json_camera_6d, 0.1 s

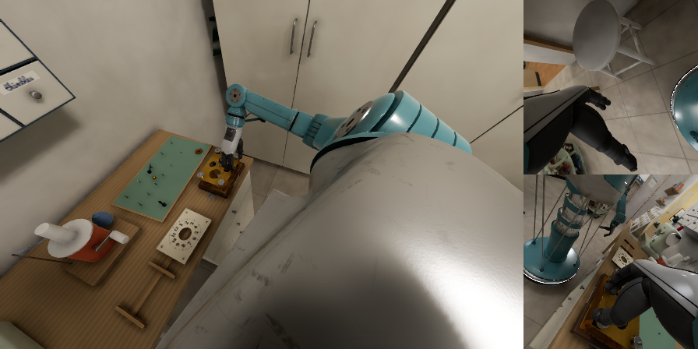R -99 -48 649, 1 56 83, -43 75 -50, 41, tips 19 16 125, 23 73 126, 7 72 125. L -203 670 455, 58 65 48, 81 -52 -27, 96, tips 15 12 123, 21 -106 124, 4 -106 125. Base. Camera 1362, 0 -56 -83
{"right": {"position": [-0.099, -0.048, 0.649], "rotation": [0.904, 0.353, -0.243, -0.428, 0.752, -0.501], "gripper": 0.041, "thumb": [0.019, 0.016, 0.125], "index": [0.023, 0.073, 0.126], "middle": [0.007, 0.072, 0.125]}, "left": {"position": [-0.203, 0.670, 0.455], "rotation": [-0.074, -0.550, 0.832, 0.810, -0.519, -0.271], "gripper": 0.096, "thumb": [0.015, 0.012, 0.123], "index": [0.021, -0.106, 0.124], "middle": [0.004, -0.106, 0.125]}, "base": [0.000, 0.000, 0.000]}

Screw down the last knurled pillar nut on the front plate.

{"right": {"position": [-0.112, -0.046, 0.646], "rotation": [0.905, 0.353, -0.239, -0.426, 0.751, -0.505], "gripper": 0.030, "thumb": [0.015, 0.028, 0.124], "index": [0.023, 0.073, 0.126], "middle": [0.007, 0.072, 0.125]}, "left": {"position": [-0.203, 0.670, 0.455], "rotation": [-0.074, -0.550, 0.832, 0.810, -0.520, -0.272], "gripper": 0.096, "thumb": [0.015, 0.012, 0.123], "index": [0.021, -0.106, 0.124], "middle": [0.004, -0.106, 0.125]}, "base": [0.000, 0.000, 0.000]}
